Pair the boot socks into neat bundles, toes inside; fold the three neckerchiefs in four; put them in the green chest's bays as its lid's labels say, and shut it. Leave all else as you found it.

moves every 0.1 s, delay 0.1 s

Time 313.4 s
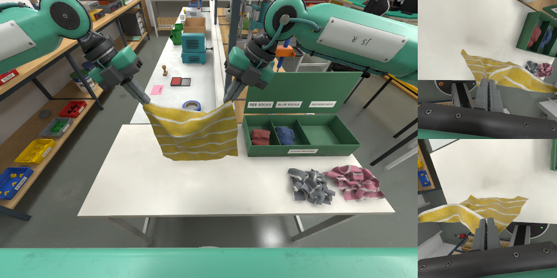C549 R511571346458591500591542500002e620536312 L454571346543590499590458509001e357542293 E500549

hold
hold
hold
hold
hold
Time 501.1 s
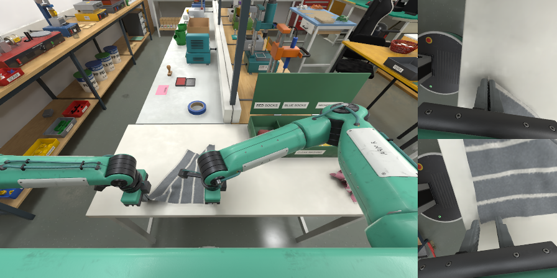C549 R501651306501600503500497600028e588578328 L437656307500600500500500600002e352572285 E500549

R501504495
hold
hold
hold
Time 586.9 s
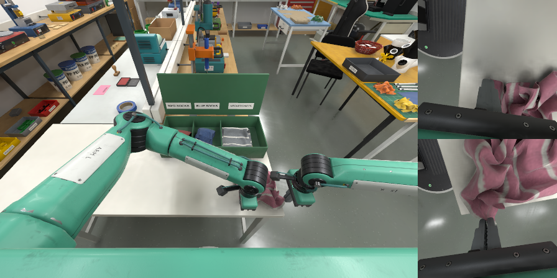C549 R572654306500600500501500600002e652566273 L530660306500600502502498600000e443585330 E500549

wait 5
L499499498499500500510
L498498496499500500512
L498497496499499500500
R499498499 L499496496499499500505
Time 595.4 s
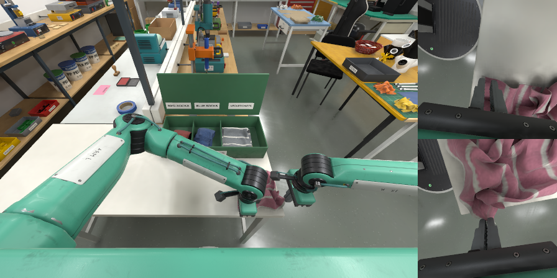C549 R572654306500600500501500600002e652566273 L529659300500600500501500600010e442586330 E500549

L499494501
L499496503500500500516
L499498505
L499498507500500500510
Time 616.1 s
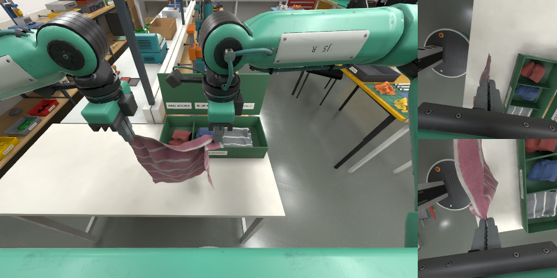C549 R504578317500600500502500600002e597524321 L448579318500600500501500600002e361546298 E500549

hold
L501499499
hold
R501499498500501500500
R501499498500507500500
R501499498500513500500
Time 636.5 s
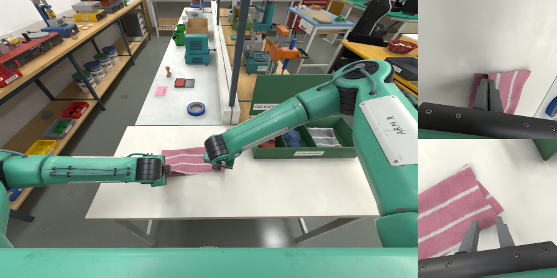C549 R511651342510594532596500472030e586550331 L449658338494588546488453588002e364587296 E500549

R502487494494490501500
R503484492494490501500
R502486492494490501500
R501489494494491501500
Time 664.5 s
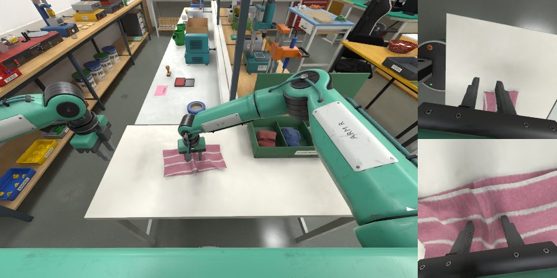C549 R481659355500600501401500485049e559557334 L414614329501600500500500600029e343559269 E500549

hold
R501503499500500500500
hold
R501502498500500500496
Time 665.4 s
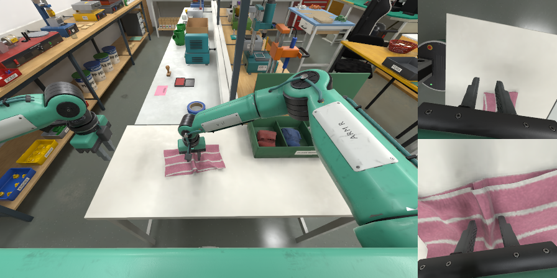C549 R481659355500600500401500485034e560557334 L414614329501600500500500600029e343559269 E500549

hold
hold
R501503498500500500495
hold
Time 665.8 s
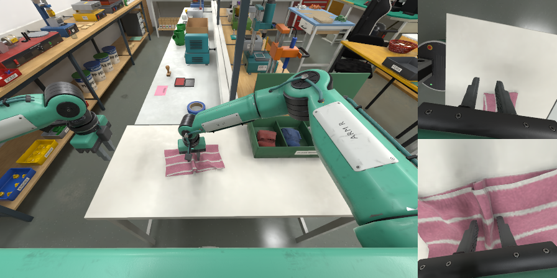C549 R481659355500600501401500485029e560557334 L414614329501600500500500600029e343559269 E500549

hold
hold
R501503499500500500495
hold
hold
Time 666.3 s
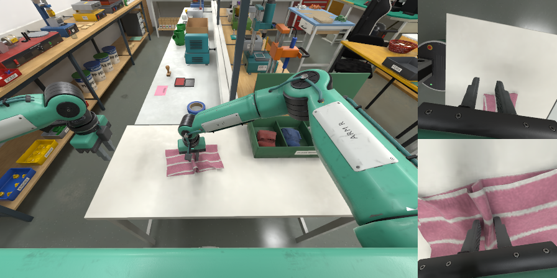C549 R481659355500600501401500485024e559557334 L414614329500600500500500600029e343559269 E500549

hold
R502503498499500501494
hold
R501503498500500500500
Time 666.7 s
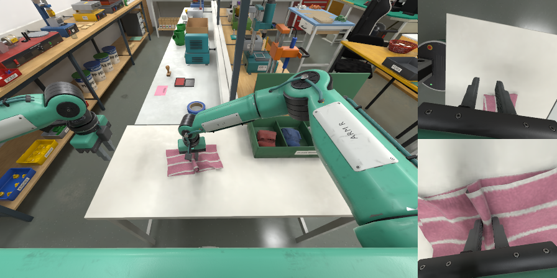C549 R481659355499600500401499485018e560558334 L414614329501600500500500600029e343559269 E500549

hold
R501503498500500500495
hold
hold
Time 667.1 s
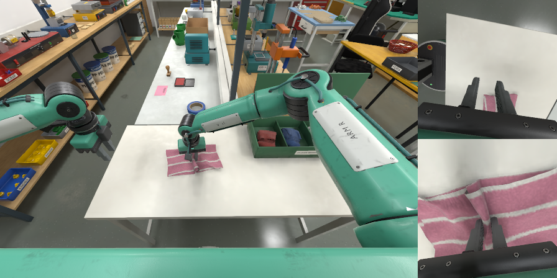C549 R481659355500600500401500485015e560557334 L414614329501600500500500600029e343559269 E500549

hold
R501503498500500500495
hold
R502503499
hold
R502503498500500500494
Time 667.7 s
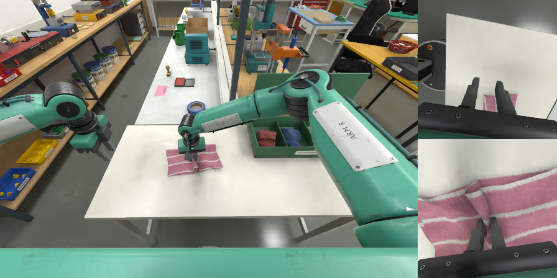C549 R481659355500600501401500485012e560557334 L414614329501600500500500600029e343559269 E500549

hold
R502503499500500500504
hold
R502503499500500500495
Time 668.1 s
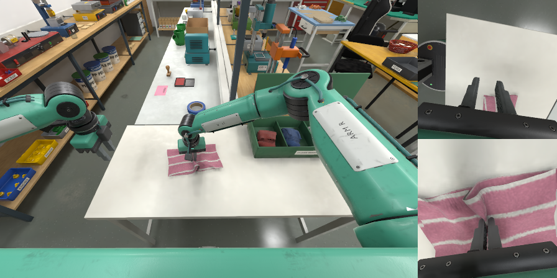C549 R481659355499600501401500485006e560557334 L414614329501600500500500600029e343559269 E500549

hold
hold
hold
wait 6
R501498499
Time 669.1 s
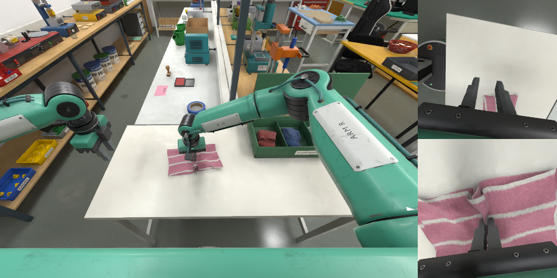C549 R481659355499600501401500485003e560558334 L414614330501600500500500600029e343559269 E500549

R502496498
R502491498
R501485498499500500500
R501481499
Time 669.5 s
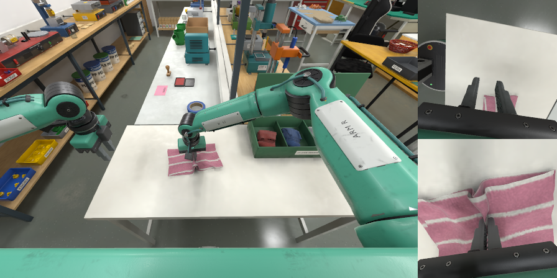C549 R481656354500600500401500485003e561555334 L414614329501600500500500600029e343559269 E500549

R502480499
R502480499
R501479499
R501476499
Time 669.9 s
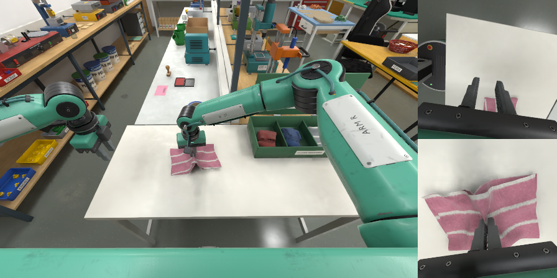C549 R481648354500600500401500485003e562552334 L414614329501600500500500600029e343559269 E500549

R502474498
R502473498
R502471498
R502471499e502481497
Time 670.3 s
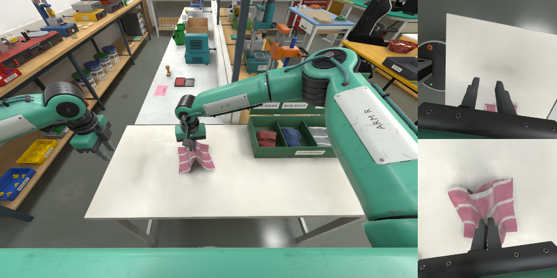C549 R481637354500600500401500485003e564545333 L414614329501600500500500600029e343559269 E500549

R501472498e501483497
R501473498
R502475499
R502478499
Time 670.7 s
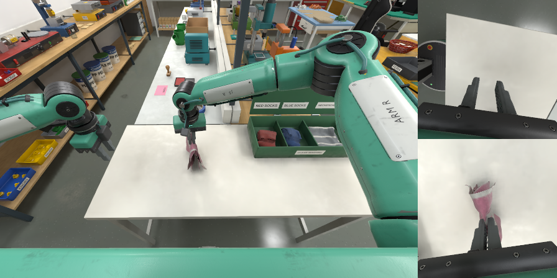C549 R482624354500600500401500485003e567536331 L414613329501600500500500600029e343559269 E500549

R501482498
R501487499
R501492499
R501496499
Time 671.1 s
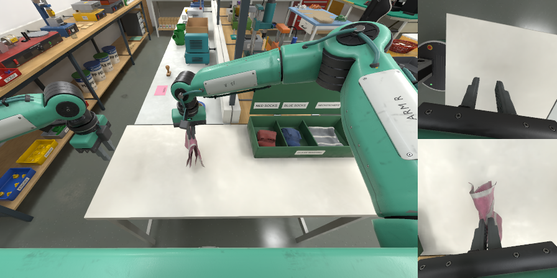C549 R482619354500600500401500485003e567534331 L414613329501600500500500600029e343559269 E500549

hold
hold
hold
hold
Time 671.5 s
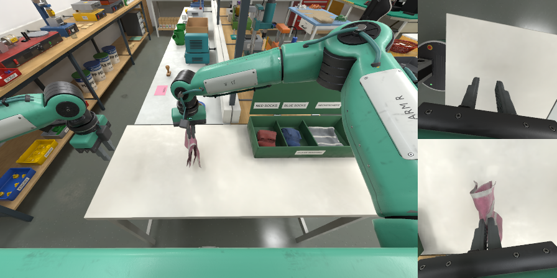C549 R482618354500600500401500485003e568533331 L414613329501600500500500600029e343559269 E500549

hold
hold
hold
hold
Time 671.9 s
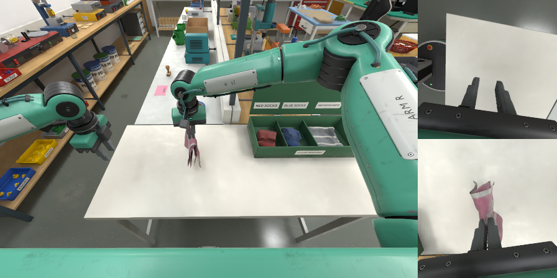C549 R482618354500600500401500485003e568533331 L414613329501600500500500600029e343559269 E500549

hold
hold
hold
hold
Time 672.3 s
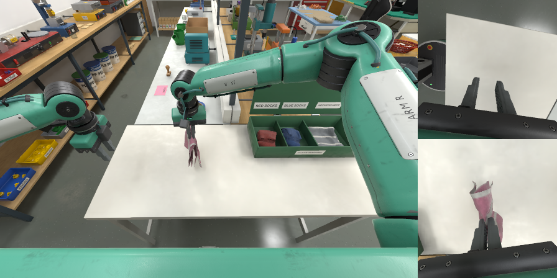C549 R482618354500600500401500485003e568533331 L414613329501600500500500600029e343559269 E500549

hold
hold
hold
hold
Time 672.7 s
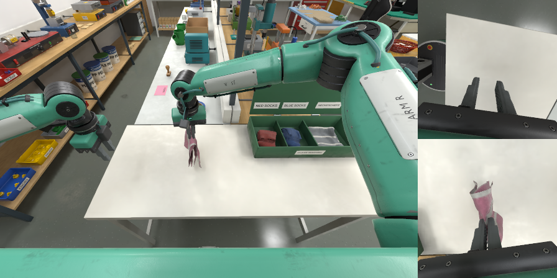C549 R482618354500600500401500485003e568533331 L414613329501600500500500600029e343559269 E500549

R504495498500505500500
R508492498501511500500
R513487497501513500500
R517483496500513500500
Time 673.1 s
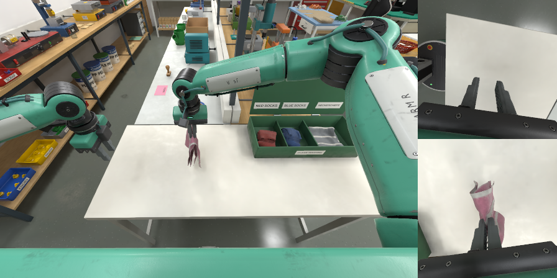C549 R485615354500600500400500498003e571531330 L414613329501600500500500600029e343559269 E500549

R520480495499513500500
R524478495500513500500
R527478493500513499500e522481490
R527479493500513499500
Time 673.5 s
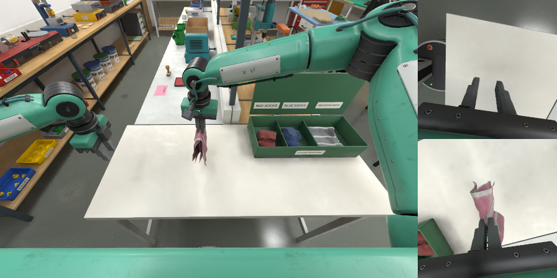C549 R494607352500600500401500517003e580524326 L414614329501600500500500600029e343559269 E500549

R527482493500514500500
R528487493500514500500
R529491493500514500500
R530493491500514500500
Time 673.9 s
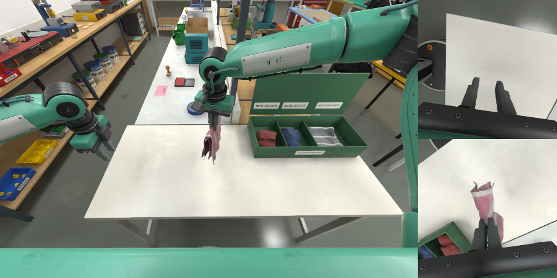C549 R504601349500600500406500534003e588520322 L414614329501600500500500600029e343559269 E500549

R534494489500514500500e528492485
R538494487500514500500
R541494486500515500500
R544494485500515500500
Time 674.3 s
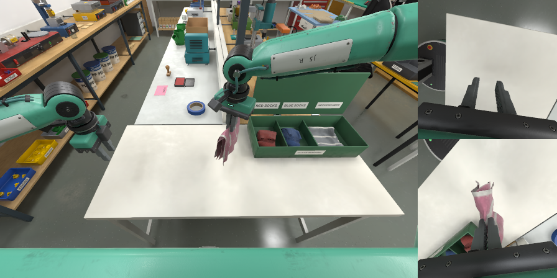C549 R519599345500600500416500554003e601516316 L414613329501600500500500600029e343559269 E500549

R547495483499515499500e539497474
R547495482499515499500e539497471
R548495482500515500500e540502468
R548495481500515500500e541506465
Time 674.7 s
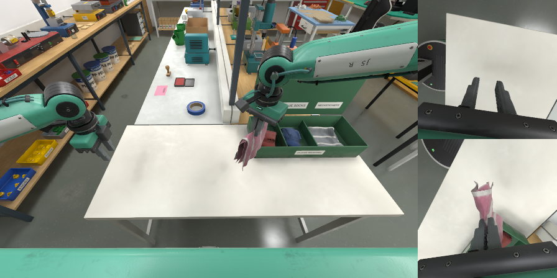C549 R539597338500600500430500571003e618515304 L414614329501600500500500600029e342559269 E500549

R548496481500514500500e538508464
R548496482500514499500
R546496482500515499500
R545497482499515500500
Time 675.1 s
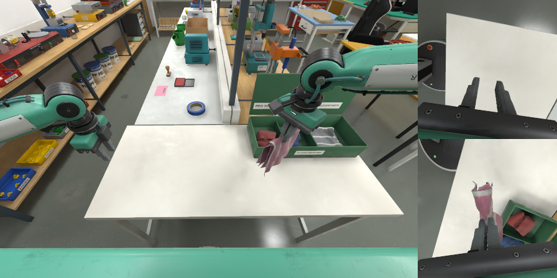C549 R562595330500600500449500586003e640521283 L413614330501600500500500600029e342559269 E500549

R542497483500515500500e531530463
R539497484500515499500
R535498486500515499500
R530497488500515499500
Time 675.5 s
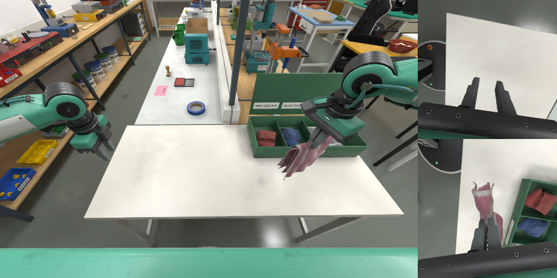C549 R577594324500600500467500594003e650530270 L413614330500600500500500600029e342559269 E500549

R525498489500515500500e513523476
R521498491500514500500e510522481
R515499493500515499500
R509499496500514499500
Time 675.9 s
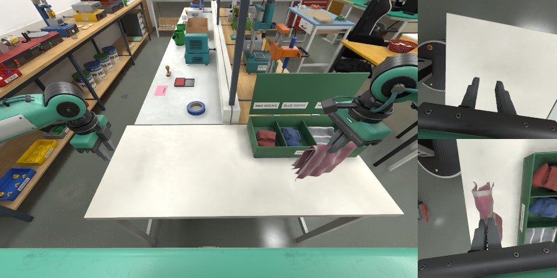C549 R587594320500600500489500599003e656540259 L413614330500600500500500600029e342559269 E500549

R504499498500509500500
hold
hold
hold
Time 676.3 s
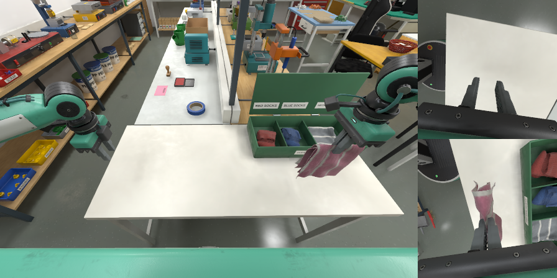C549 R589594319500600500499500600003e657542256 L413614330500600500500500600029e342559269 E500549

hold
R499499498
hold
R499499499
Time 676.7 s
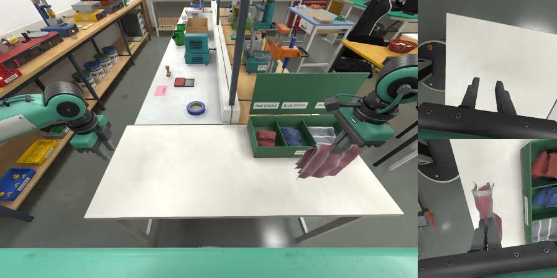C549 R589594319500600500499500600003e657542256 L413614330500600500500500600029e342559269 E500549

hold
hold
hold
hold
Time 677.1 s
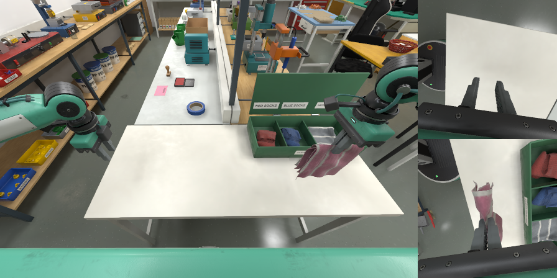C549 R588594319500600500499500600003e657542257 L413614330500600500500500600029e342559269 E500549

hold
B501499500
B504493500
B510483500
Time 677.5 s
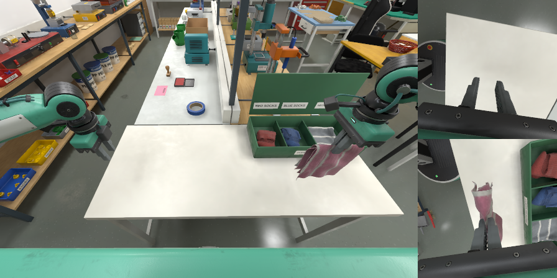C549 R589593319501600500499500600003e658542257 L414614330501600500500500600029e343559270 E500549

B517472500
B523461500
B527454500
B530449500
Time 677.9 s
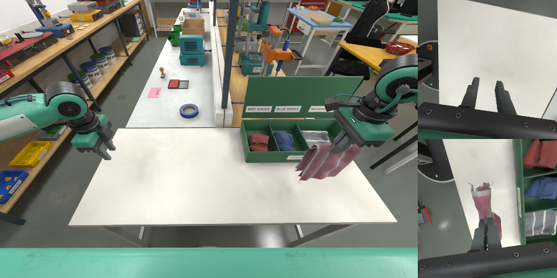C549 R589594320501600500499500600003e655542255 L414614330501600500500500600029e341559269 E500549

B532446500
B532446501
B531449501
B528454500
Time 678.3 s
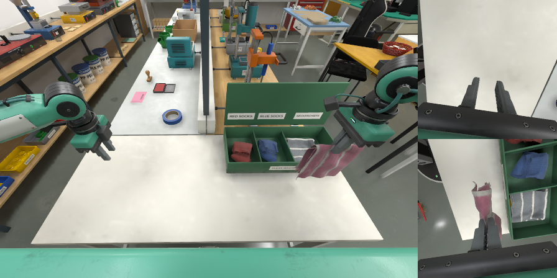C549 R588594319500600500499500600003e654542255 L413614330500600500500500600029e339559268 E500549

B523461499
B517471500
B511483500
B504493500
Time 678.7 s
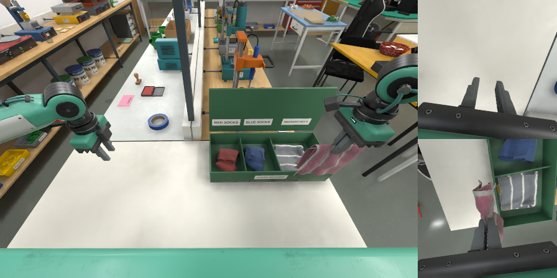C549 R588594319500600500499500600003e655542255 L413613329500600500500500600029e340559268 E500549

hold
hold
hold
hold
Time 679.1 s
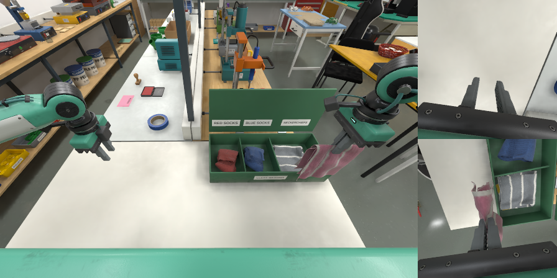C549 R589593319501600500499500600003e658542257 L414614330501600500500500600029e343559270 E500549

hold
hold
hold
hold
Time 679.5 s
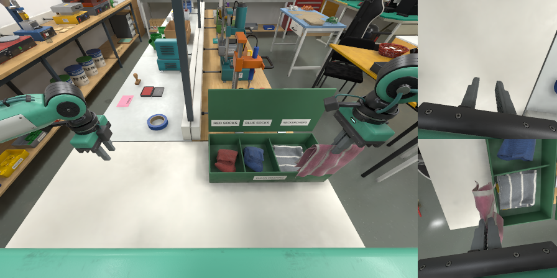C549 R588594319500600500499500600003e657542256 L413614330500600500500500600029e342559269 E500549

hold
hold
hold
hold
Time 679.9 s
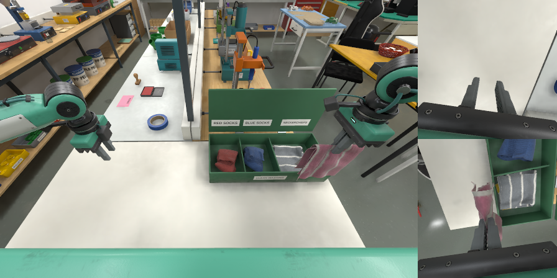C549 R588594319500600500499500600003e657542256 L413614330500600500500500600029e342559269 E500549

hold
hold
hold
hold
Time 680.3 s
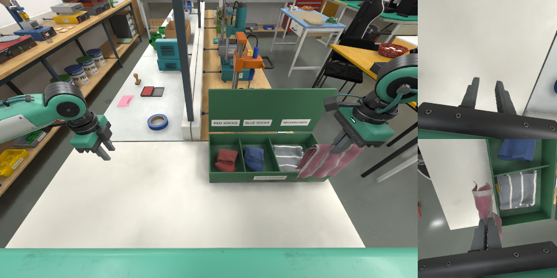C549 R588594319500600500499500600003e657542257 L413614330500600500500500600029e342559269 E500549

hold
hold
hold
hold
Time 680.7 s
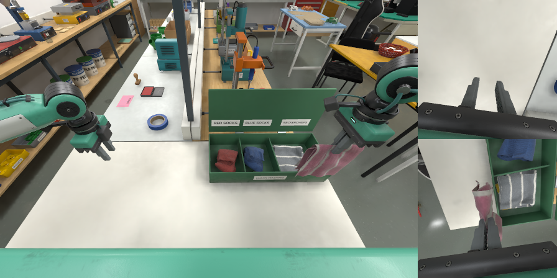C549 R588594319500600500499500600003e657542257 L413614330500600500500500600029e342559269 E500549

hold
hold
hold
hold
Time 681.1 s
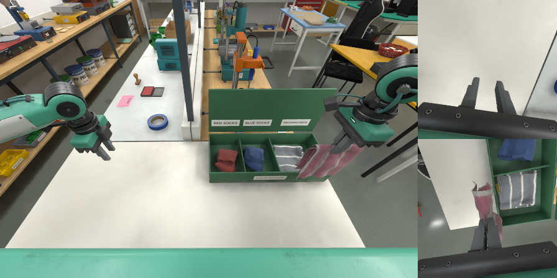C549 R588594319500600500499500600003e657542257 L413614330500600500500500600029e342559269 E500549

hold
hold
hold
hold
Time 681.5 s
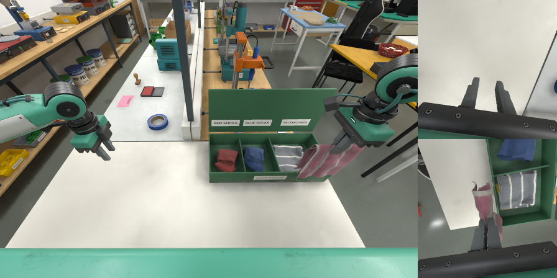C549 R588594319500600500499500600003e657542257 L413614330500600500500500600029e342559269 E500549

hold
hold
hold
hold
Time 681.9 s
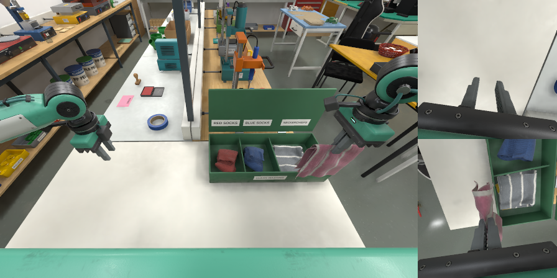C549 R588594319500600500499500600003e657542257 L413614330500600500500500600029e342559269 E500549

hold
hold
hold
hold
hold
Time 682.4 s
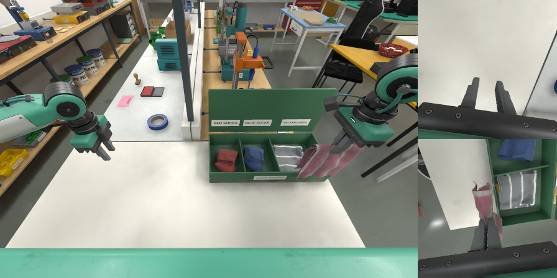C549 R588594319500600500499500600003e657542257 L413614330500600500500500600029e342559269 E500549

hold
R501502497
R501506496
R502511495
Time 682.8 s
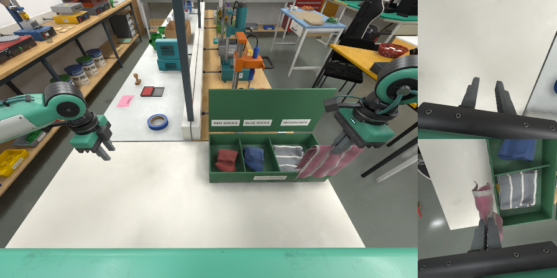C549 R589595319500600500499500600003e657543256 L413614330500600500500500600029e342559269 E500549

R503514494
R502515494
R501515495
R501515498
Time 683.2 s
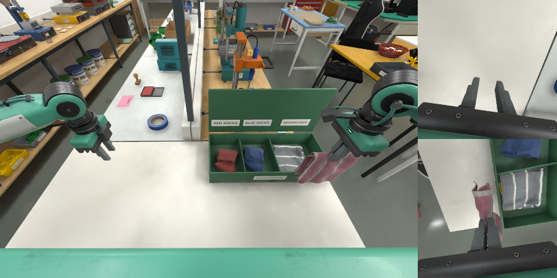C549 R589601317500600500499500600003e658545254 L413614330500600500500500600029e342559269 E500549

R501514500500501500500
R500513502
R500513503
R500513504
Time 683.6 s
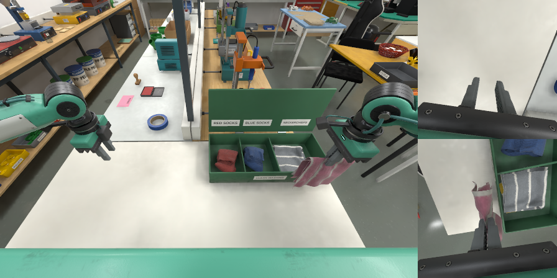C549 R590608318500600499500501600003e658547255 L413614330500600500500500600029e342559269 E500549

R499513505
R500513506
R500512508
R500512511
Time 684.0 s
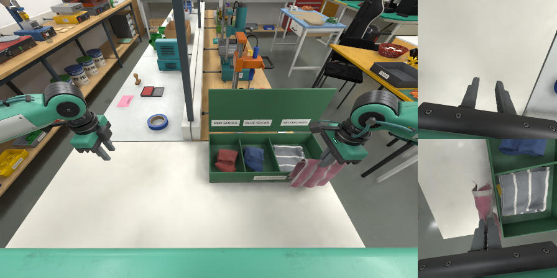C549 R590614321500600499500501600003e657547258 L413614330500600500500500600029e342559269 E500549

R499513513
R500513514
R500513515
R500513515
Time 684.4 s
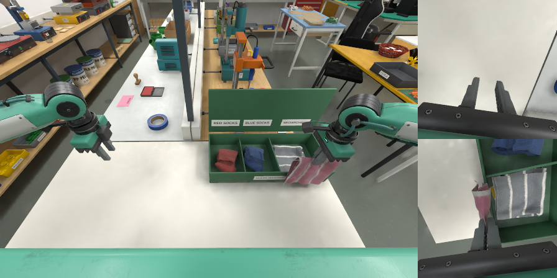C549 R590620326500600499500501600003e656546263 L413614330500600500500500600029e342559269 E500549

R500513514
R500514514
R500514514
R500514514e495506515
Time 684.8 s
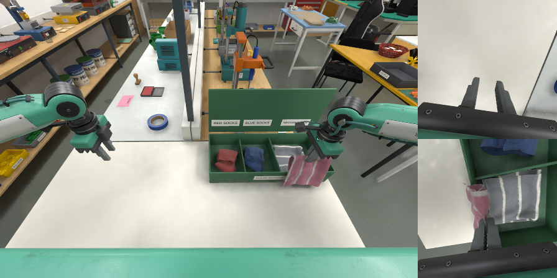C549 R590627334500600499500501600003e653546271 L413614330500600500500500600029e342559269 E500549

R499514515501500501500e495510514
R500516516e494508515
R500516516
R500516516
